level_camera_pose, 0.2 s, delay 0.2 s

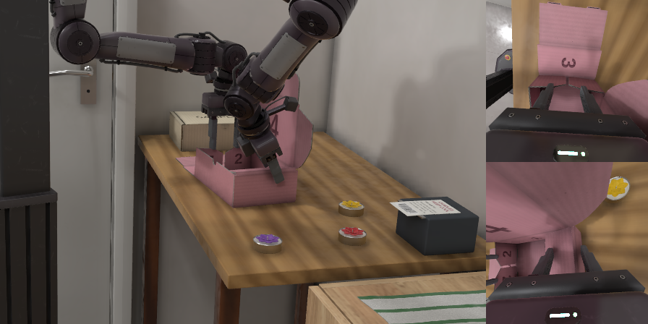R 93 506 1681, 35 83 44, 39 30 -87, 52. L -15 503 1865, 0 100 0, 91 0 41, 51. Base. Camera 581, 2 28 96, 100 -6 0
R523626670535583544539530413052 L496626716500600500591500541051 B500500500

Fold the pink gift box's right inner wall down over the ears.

R523634670541586529541511409030 L496627716500600500591500541050
